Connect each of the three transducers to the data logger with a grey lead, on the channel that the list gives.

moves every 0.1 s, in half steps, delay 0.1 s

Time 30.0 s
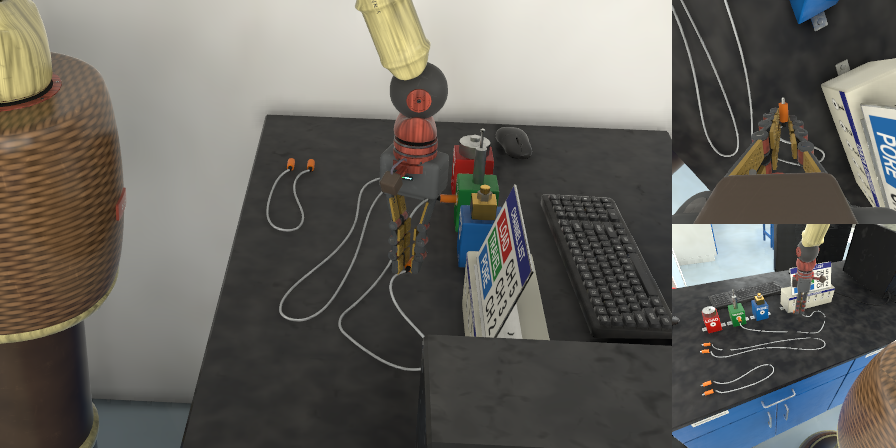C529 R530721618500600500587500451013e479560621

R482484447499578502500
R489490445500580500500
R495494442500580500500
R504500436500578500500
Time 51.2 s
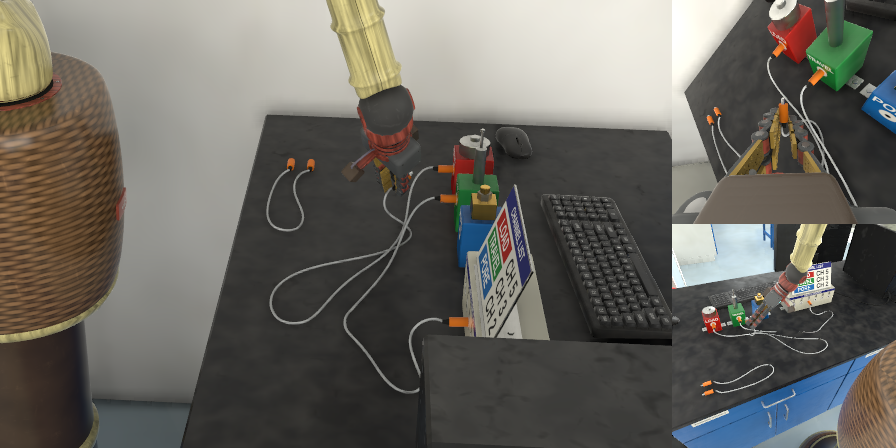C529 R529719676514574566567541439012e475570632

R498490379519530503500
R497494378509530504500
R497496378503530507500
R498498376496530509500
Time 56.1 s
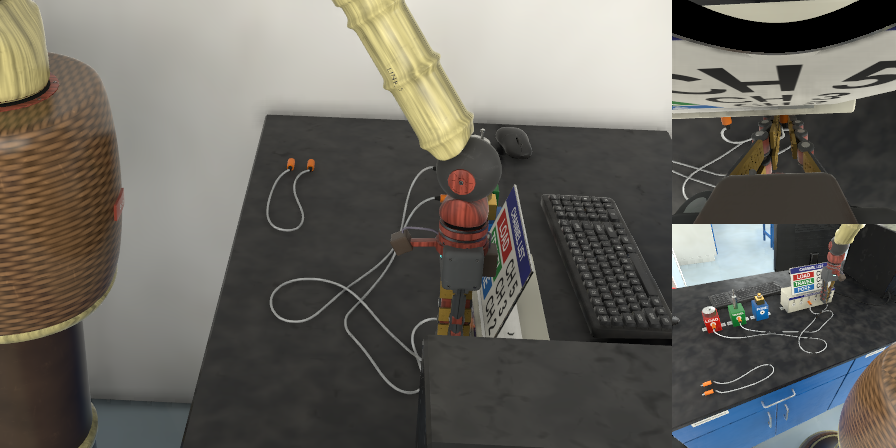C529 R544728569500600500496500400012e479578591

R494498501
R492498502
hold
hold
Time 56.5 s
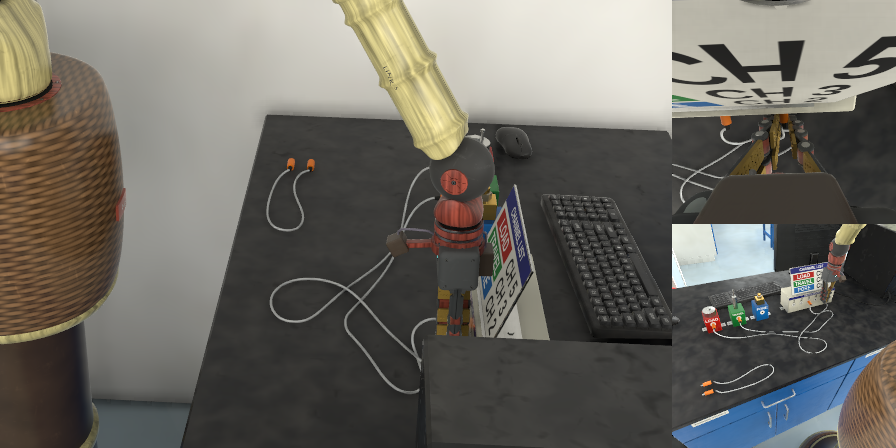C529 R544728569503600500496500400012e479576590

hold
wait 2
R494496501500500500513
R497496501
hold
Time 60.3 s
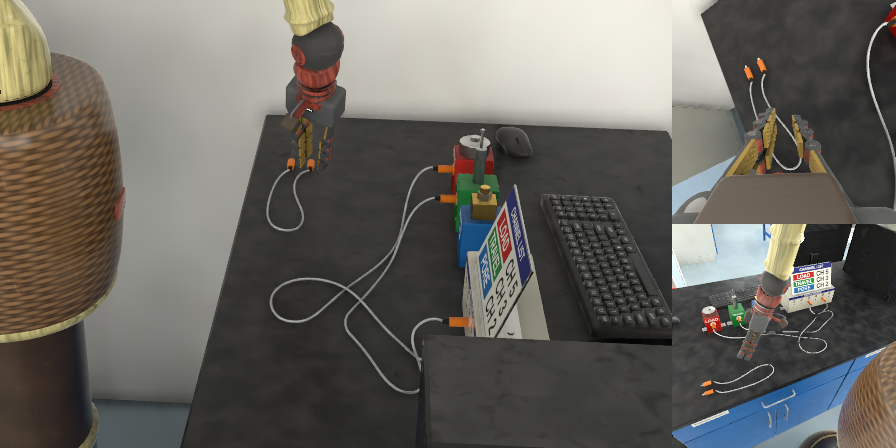C529 R492718703497592538590519461026e458556660

R475504570469486496500
R472508575470488495500
R468512584470488495500
R468520589474490495500
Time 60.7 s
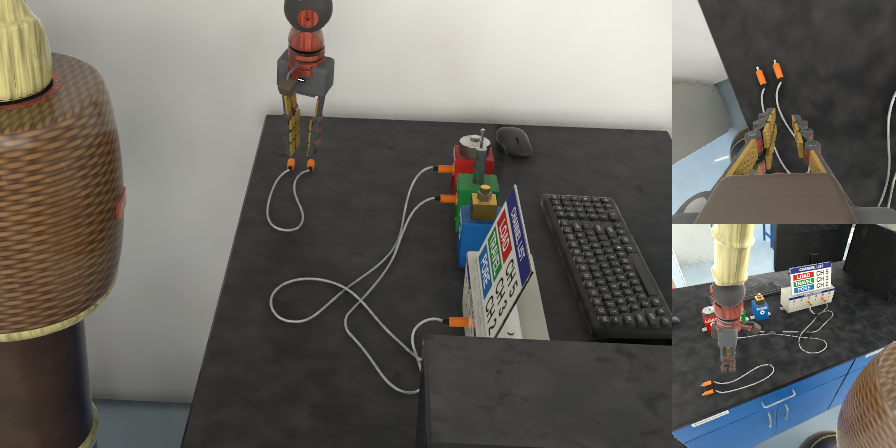C529 R487720719497599515594507468026e454554683

R472528582482494495500
R478534562491498496500
R487530534497500498500
R495520511
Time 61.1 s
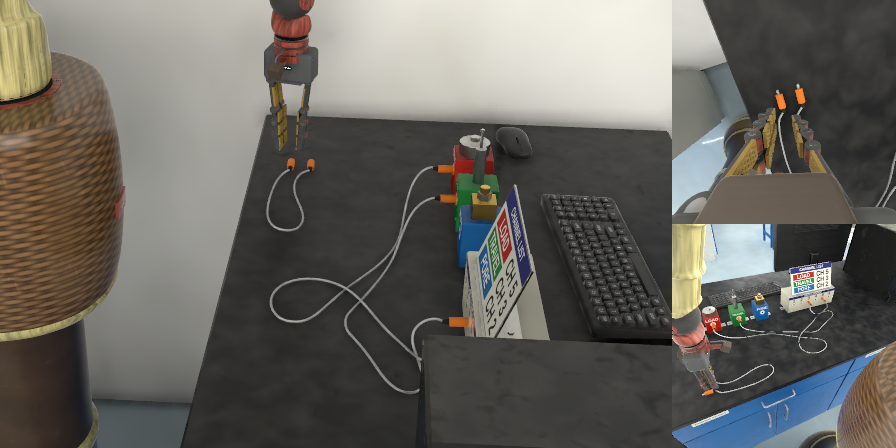C529 R481726737500600500596500473026e447563699

hold
hold
hold
hold
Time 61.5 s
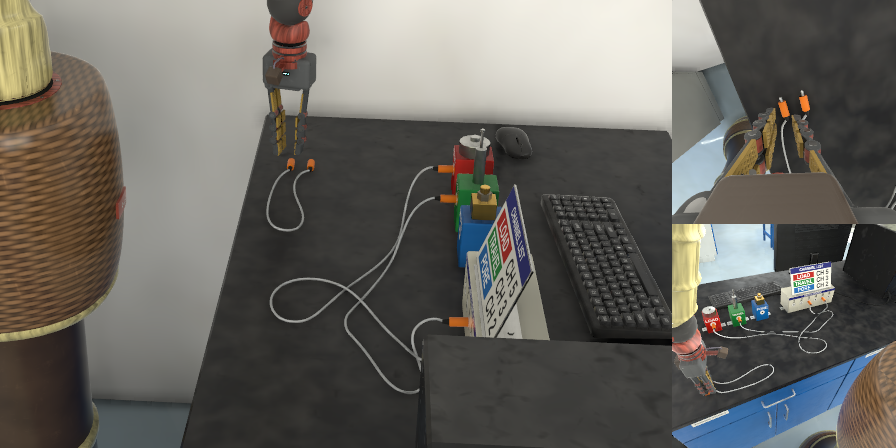C529 R481729738500600500596500472026e447566701

hold
hold
R498496496
hold
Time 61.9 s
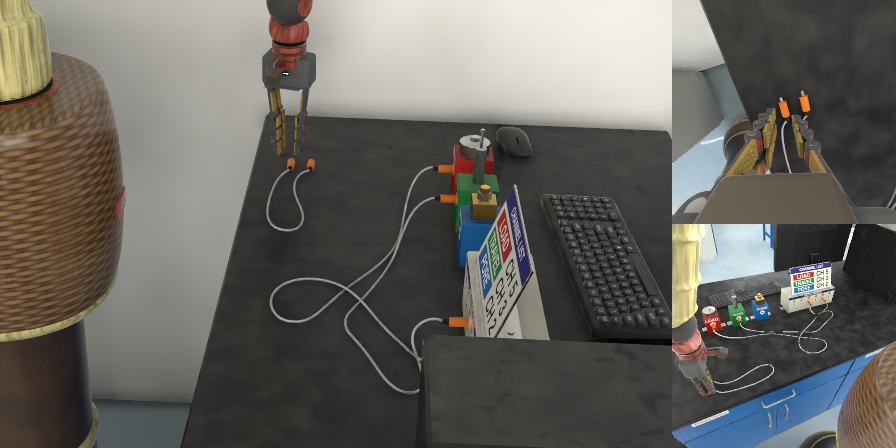C529 R480729739500600500596500472026e447566701

R498496496
hold
hold
R498508499
R498522499
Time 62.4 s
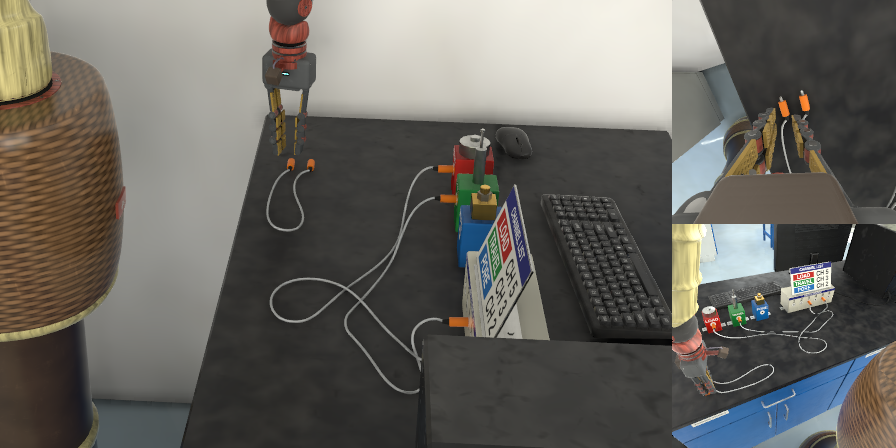C529 R480729738500600500596500472026e447566701

R498530496
R499530497
R499524497
R498518499501500498475
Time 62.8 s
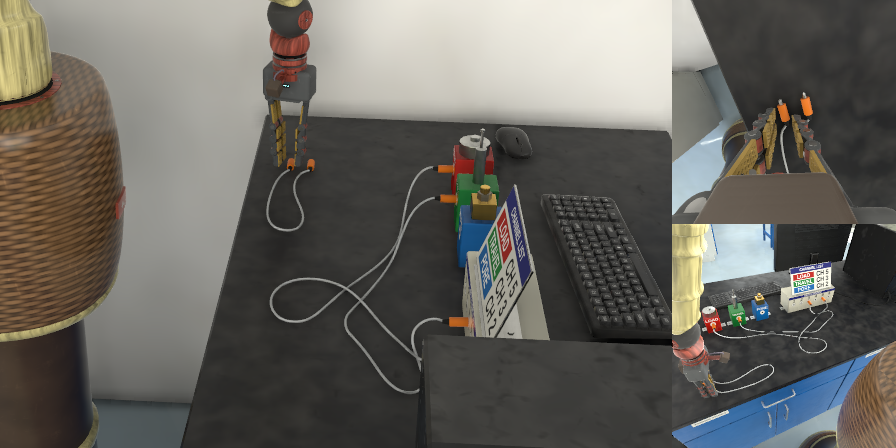C529 R481736738500600500596500472026e449571702

R498508499
R497502498
R498498499500500500500
hold
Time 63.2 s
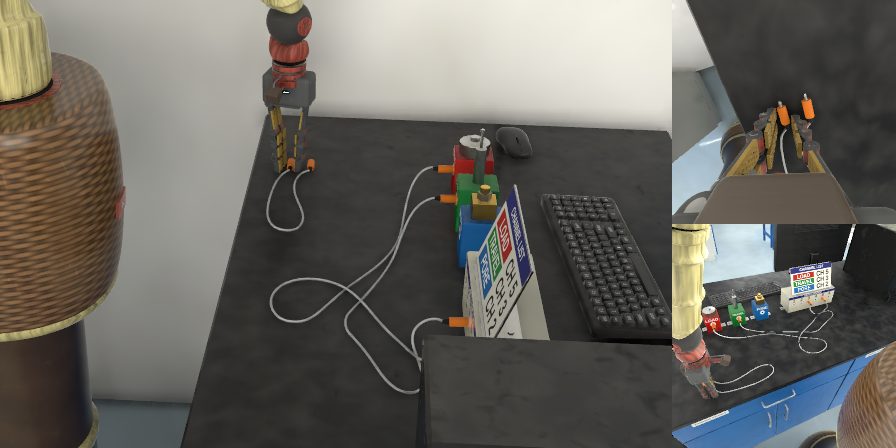C529 R481738738500600500596500472020e449573703

hold
hold
hold
hold
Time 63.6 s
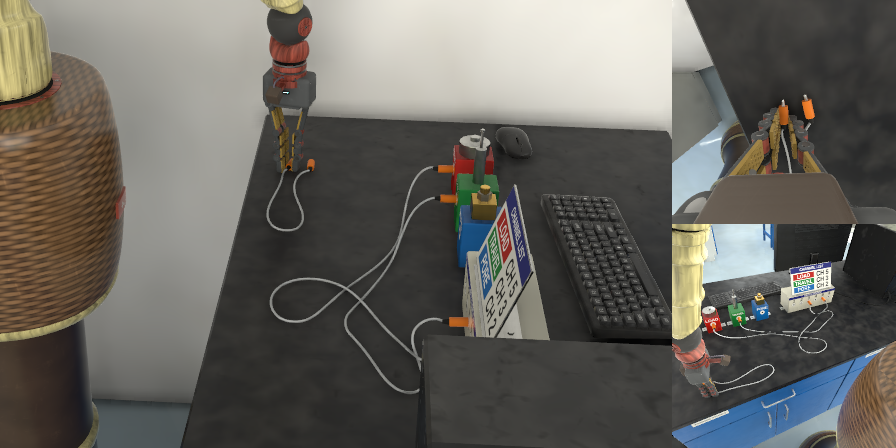C529 R481738738500600500596500472013e449574703

R498482496
R501466491
R514444476506502502500
R522436459514504504500
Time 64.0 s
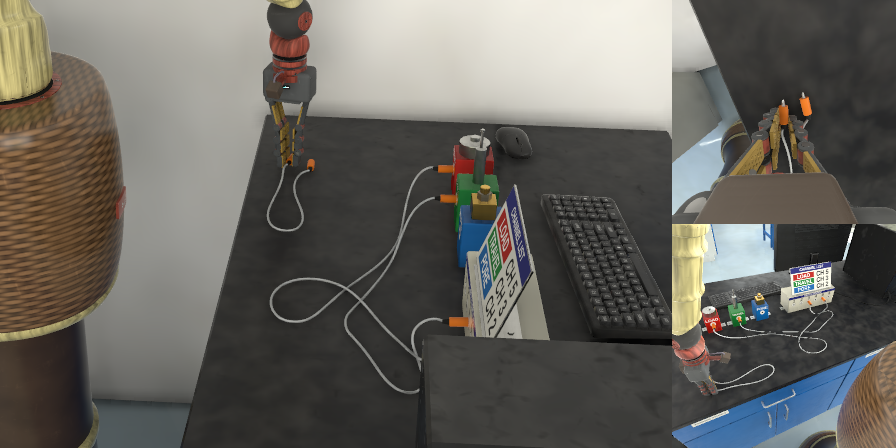C529 R481734737500600500596500472012e449571702

R527444456523508508500
R526464457528510509500
R524476461531512508500
R524478463533514508500
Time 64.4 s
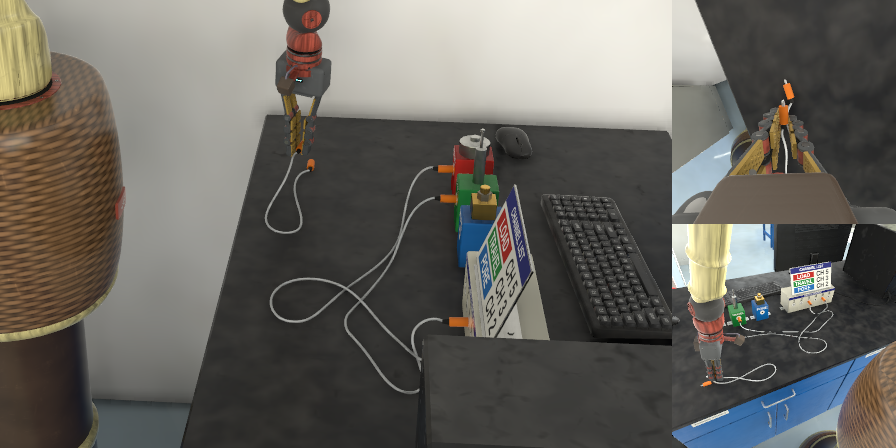C529 R487725729496599517594509467012e454561690

R526478460537516510500
R527480456543520511500
R532482452547524512500
R539482442554530516500
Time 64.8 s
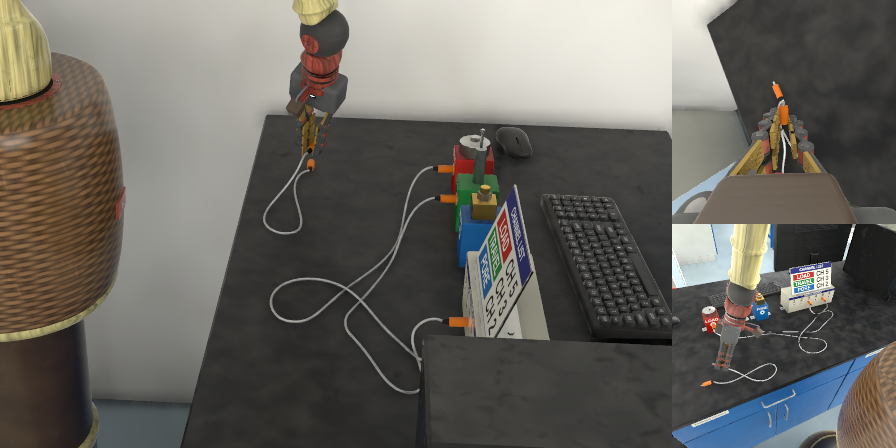C529 R493721720493590543588526460012e460561673

R548482431556538520500
R557482418546546525500
R561486408529550529500
R560490405511552531500
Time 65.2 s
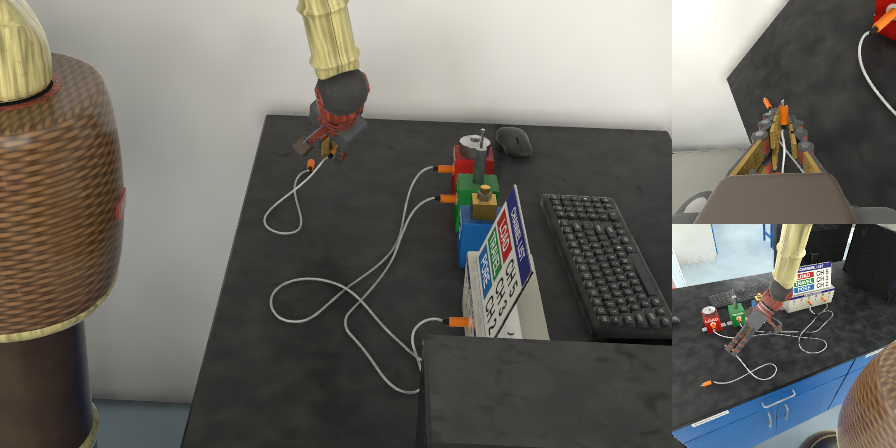C529 R504718705498570572569553451012e469570650

R558496404495552530500
R556500408474548528500
R553502413456544526500
R546502427448536523500
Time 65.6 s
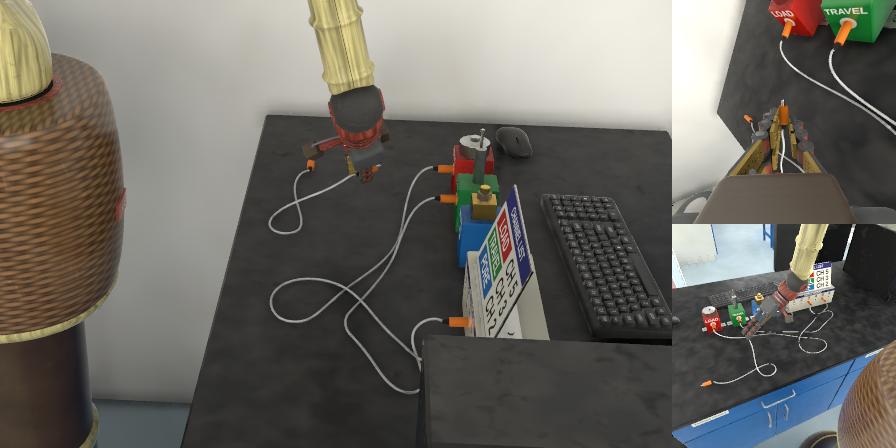C529 R516718686508575566535559428012e473569636

R537502441450528517500
R531502449452524514500e502480533
R529502452456520512500
R531502453460518510500
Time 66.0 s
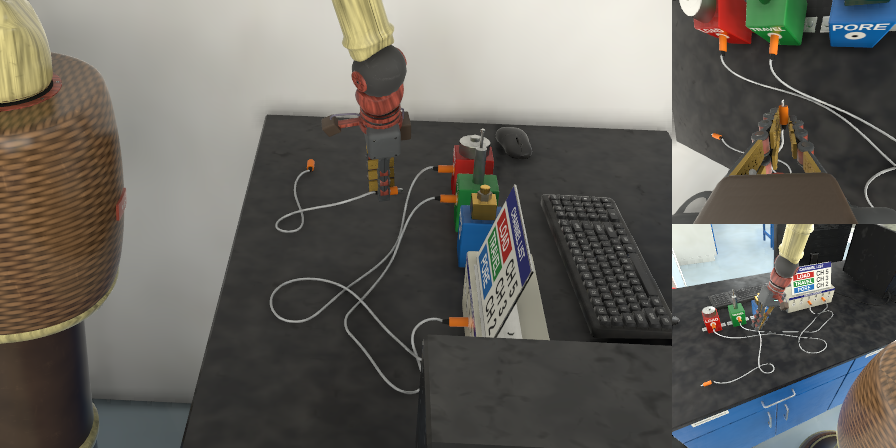C529 R524720674507593536511535407012e472560640

R531504456463514509500
R533508457463514509500
R543516454467512507500
R554526452471510505500
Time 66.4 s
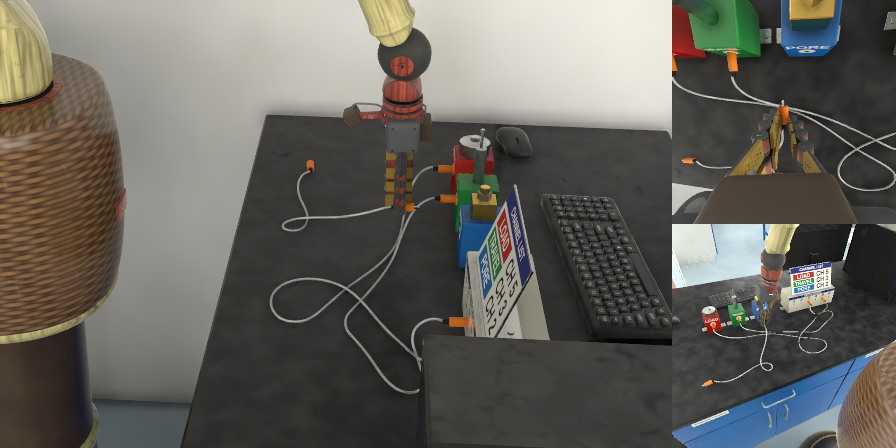C529 R530721665502599511499511401012e476561645

R548528460481506504500
R535524480490502501500
R516512494
hold
